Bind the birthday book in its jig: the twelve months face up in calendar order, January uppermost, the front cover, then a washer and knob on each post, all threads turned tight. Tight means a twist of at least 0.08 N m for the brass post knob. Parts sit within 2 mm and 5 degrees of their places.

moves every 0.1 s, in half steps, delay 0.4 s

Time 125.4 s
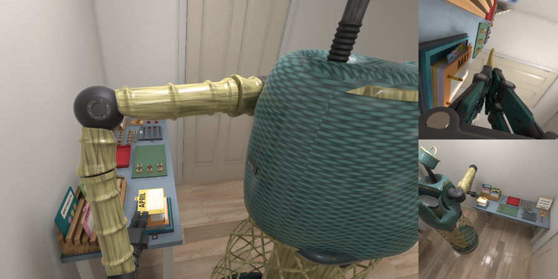C529 R450672394494506600500400506003e437554378

hold
hold
hold
hold
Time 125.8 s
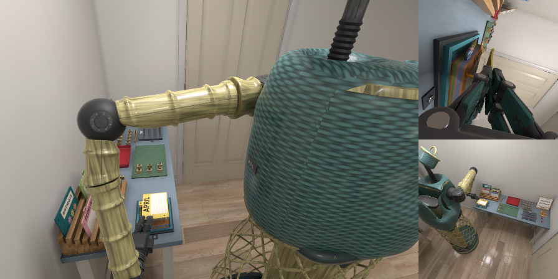C529 R452678395495506600498400506003e437562378

R500502500
R500506500
R500510500
R500512500
R500512500
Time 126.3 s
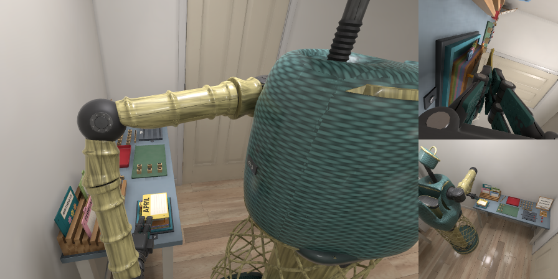C529 R452678395495506600498400506003e437563377

R502510499
R502506499
hold
hold
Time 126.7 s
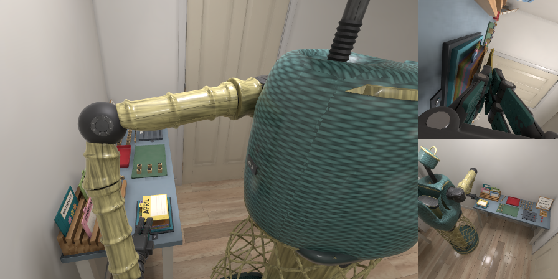C529 R452681395495506600498400506003e437564377

R500504500
R500508500
R500508500
R500506500501498502510
R500502500501498502503
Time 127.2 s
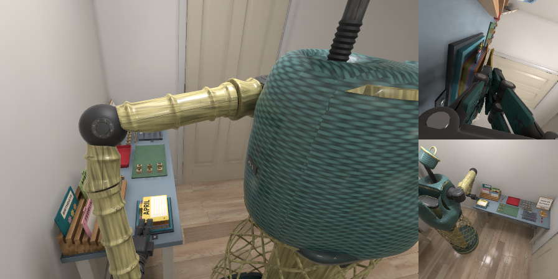C529 R452682395495506600498400506003e438566377

R500498500500500500500
R501500502
hold
hold
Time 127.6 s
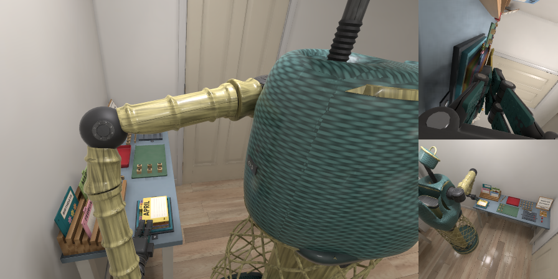C529 R452684395494506600499400506007e438567376

hold
hold
hold
R500500492
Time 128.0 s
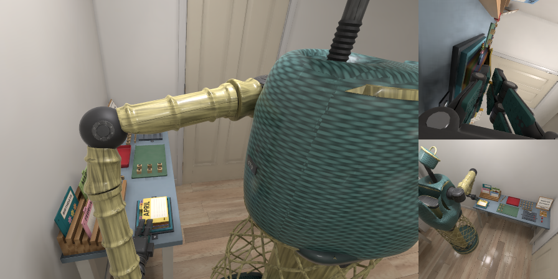C529 R452683395494506600499400506008e438567376

R501498481e501502498
R502490470498502499500
R503478468491506498500
R504452478479518500500
R503430497468532498500
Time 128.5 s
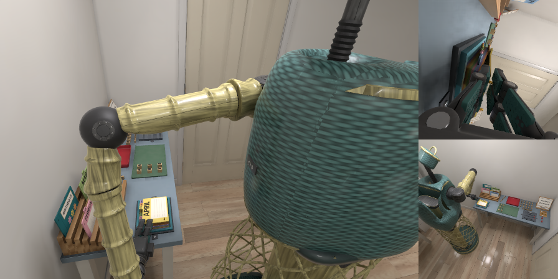C529 R452683394494506600499400506008e438567376

R498430521463540502500e457394622
R498448544463546508500e460408653
R496464561464552514500e470420666
R495476570467554515500e483424669
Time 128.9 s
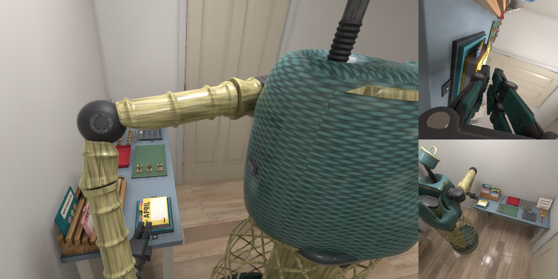C529 R453678388500514599499401514008e437560378

R496482574469554517500e500416639
R494482574467554517500e516396608
R493480572467554517500e526390594
R493480572467554515500e534398599
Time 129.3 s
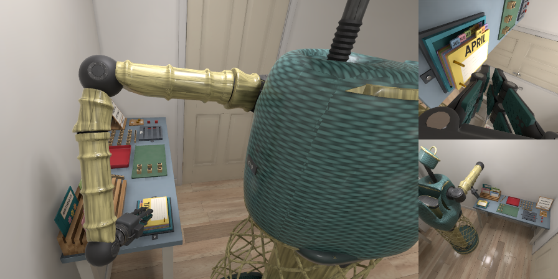C529 R452666396529541586513409539008e429539408

R489484574467550515500e538410599
R484486575466546514500e541428603
R477488573463542510500e543448617
R474490572463536508500e546468628
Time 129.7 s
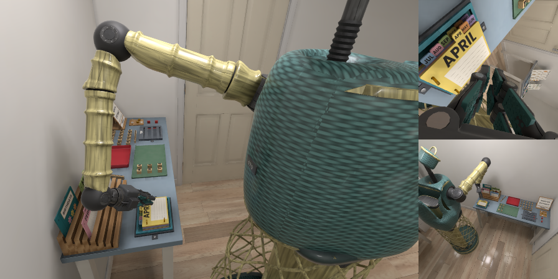C529 R451662412551564558542423548008e431518433

R468494571462532506500e546486626
R464498572462530504500e544500619
R458500574461526503500e541514611
R456500574461522503500e541526603
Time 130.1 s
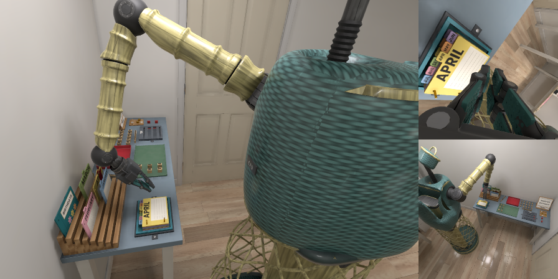C529 R448659428558579519566441547008e440502456

R458500572461518503500e539536595
R457502570461518503500e544552606
R455502571461518503500e554572620
R453504571459518503500e557584613
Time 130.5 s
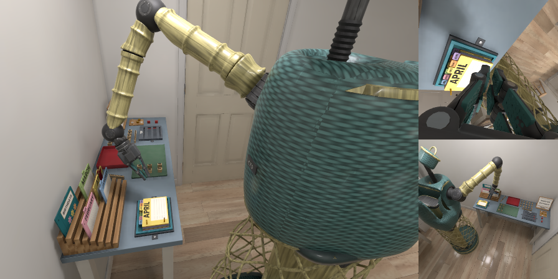C529 R440659444555581482578457546008e450502483

R451502563461518503500e548586590
R451502555465518500500e538584568
R447500540471516500500
R445500526475516501500
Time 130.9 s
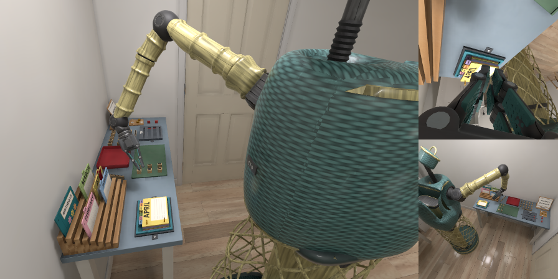C529 R430659460549572451585473545008e460513506

R440498508482514501500
R438500494485512500500
R432500480489512499500
R431500469493512498500
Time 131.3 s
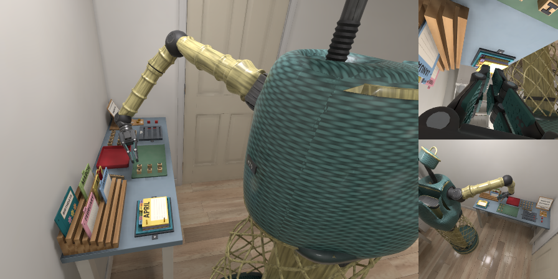C529 R418659473540556428591485539008e468530521

R430498464495510497500
R430500464495510497500
R430502464495510497500
R430502466495510497500
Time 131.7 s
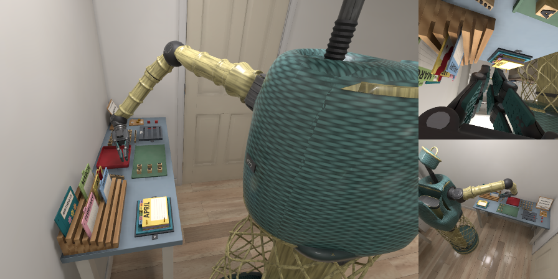C529 R404660475533547418594489531008e464540520

R431502469493510498500
R437504474494510500500
R451506481496508499500
R470506488
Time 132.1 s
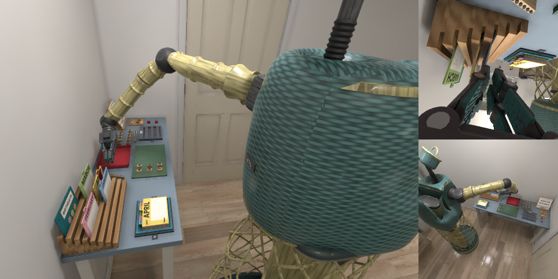C529 R388660469528542414596488525008e456547512

R484506496
hold
hold
hold
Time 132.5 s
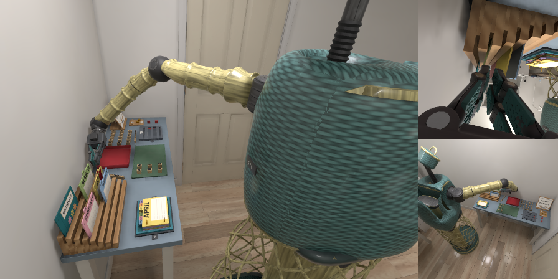C529 R375659462523539411597488520008e450556504

hold
hold
R503498497
R503498497
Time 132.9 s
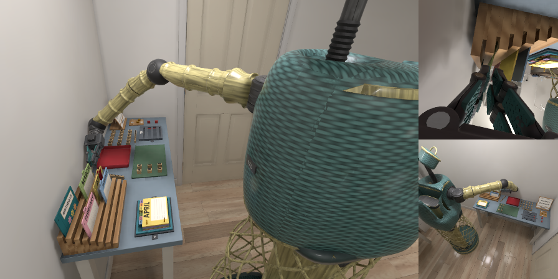C529 R373661463522538410597488519008e449558503

R502498501
hold
hold
hold
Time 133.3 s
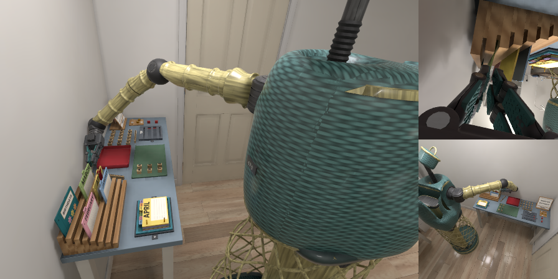C529 R373660462522538410597488519008e449558503

R503500487
R505504480
R505508474
R507510473
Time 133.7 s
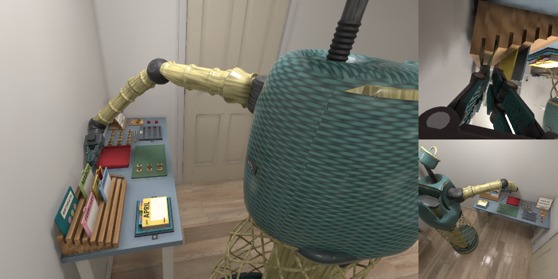C529 R373660462522538410597488519008e450557503

R508508475
R508508477e493496491
R505506480
R503502487
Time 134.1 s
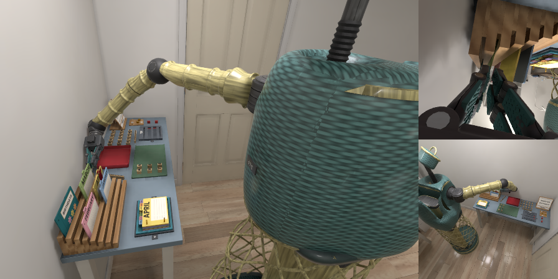C529 R374661459522538410597488519008e449557502

hold
hold
R500498500500500500492
R499500498
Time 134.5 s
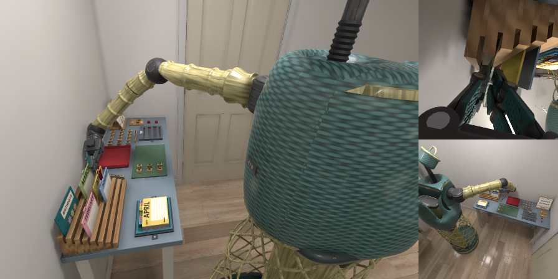C529 R375663454522538410597488519008e448557501

hold
hold
hold
hold
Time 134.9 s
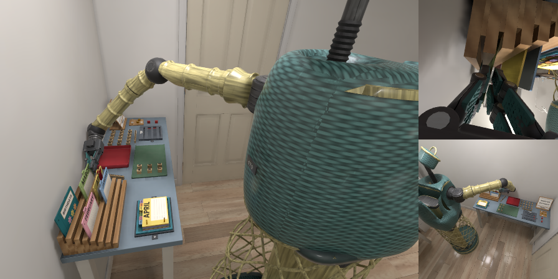C529 R375663453522538410597488519003e448557501

R501492498500502500500
R501484498
R501468498499500504500
R504454499498500509500
R504442499497498513500
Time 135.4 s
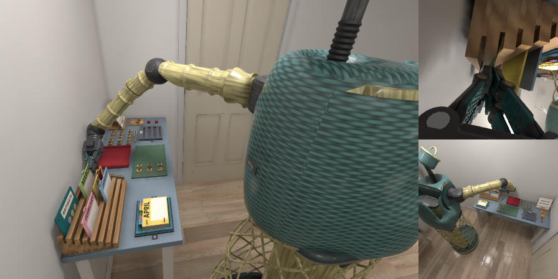C529 R375663453522538410597489519003e448557501

R506434500495496518500
R508424500493496521500
R511418501495496520500
R508412500496496516500
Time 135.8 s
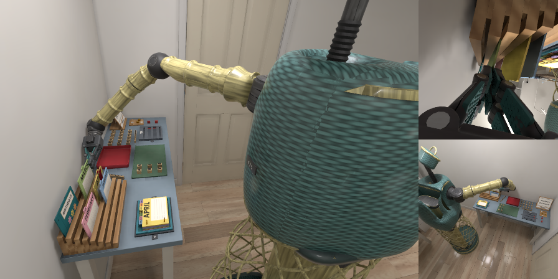C529 R375656453520539410598493519002e450551504

R508416498e530452525
R521440492502500491500e520454513
R537468490508500475500
R556500486512502455500
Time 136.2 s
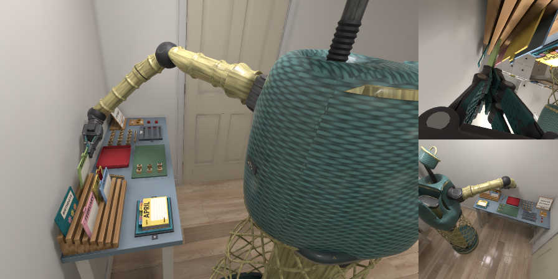C529 R377639454517538409597509522002e458541513

R570526483515504442500
R575538479517504435500
R577540478521504434500
R579540478521504434500e467486455
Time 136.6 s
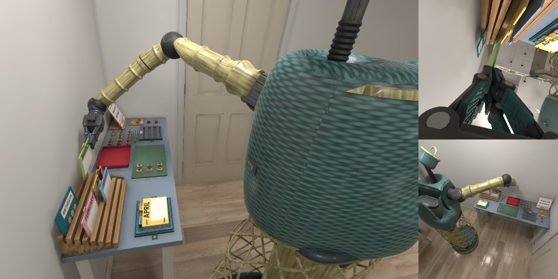C529 R383629452521539410598497521002e463530516

R580540480520504432500e464494452
R577540478519504433500e461504451
R577540478519504434500
R577540478519504434500
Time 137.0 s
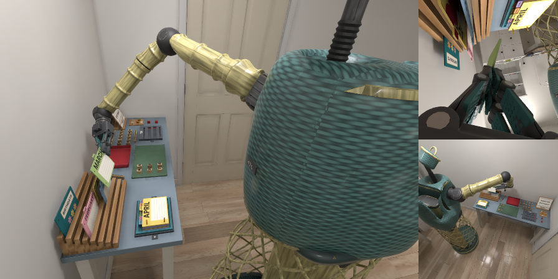C529 R399637448535538414585450513002e460526511

R575540479518504439500
R573544480515502448500
R569546481511502459500
R567550481508502471500e478536475
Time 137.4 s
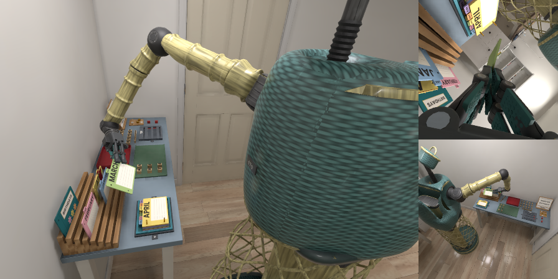C529 R416645444549528418550414500002e452526502

R565554480507500479500
R561554481504500484500
R559554479503500489500
R546550485502500493500
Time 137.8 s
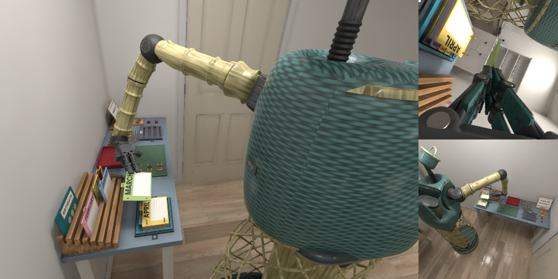C529 R432655440555518419516402490002e446533494

R531542491503500495500
R513530496501500498500
R503518497
R501508498
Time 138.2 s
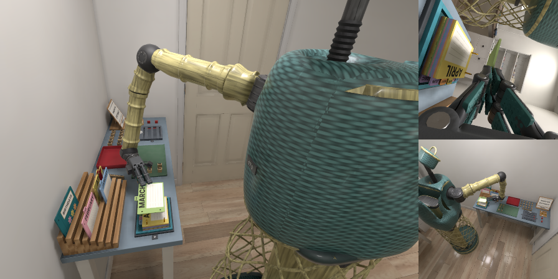C529 R445667435557513419505401487002e443542491

hold
hold
hold
R500500500
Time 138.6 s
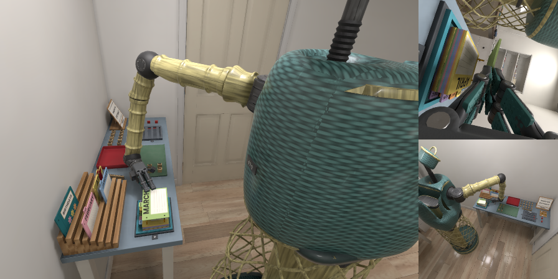C529 R447673435558513419503401487002e441549490

hold
R499500502
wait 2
R501500498
hold
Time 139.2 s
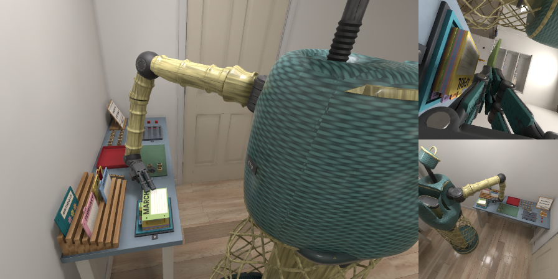C529 R447674435557513419503401486002e441549490

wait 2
R501504498
R501508498
R499510498
R499512498502500499500
R501514498
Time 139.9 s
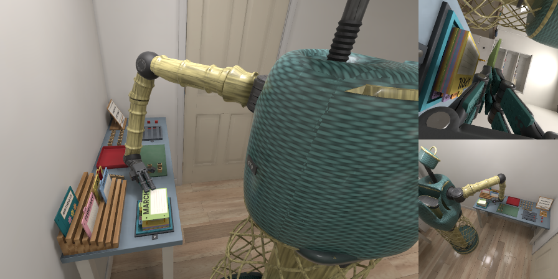C529 R447674435557513419503401486002e441549490

R501510498e495508491
R500506500
hold
hold
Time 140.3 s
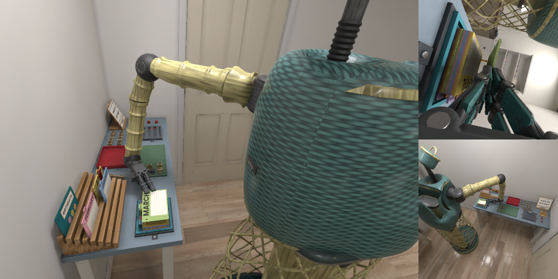C529 R447676435558513419503401486002e441551489

R501500498
hold
hold
hold
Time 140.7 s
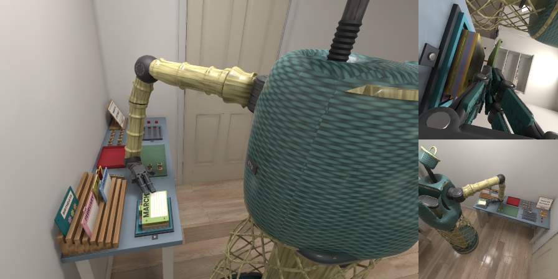C529 R447678435557513419503401486002e440553488

hold
R502498499
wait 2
R501504498
R501510498502500499500
R499512498
R499508498502500501510
R501504498502500501503
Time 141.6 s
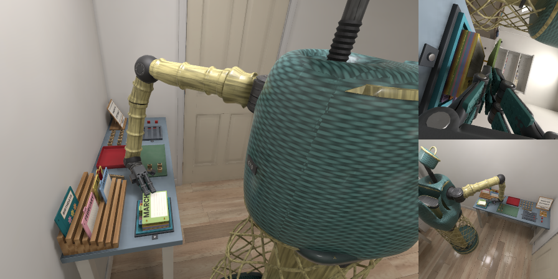C529 R447678435557514419503401486002e440553488

hold
hold
hold
hold
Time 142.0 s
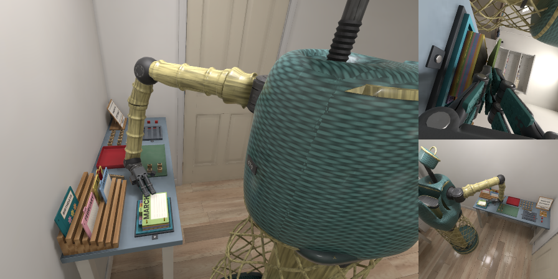C529 R447680435557515419503401484006e440554487

hold
Re505502509
hold
Re525510545
Re533514559
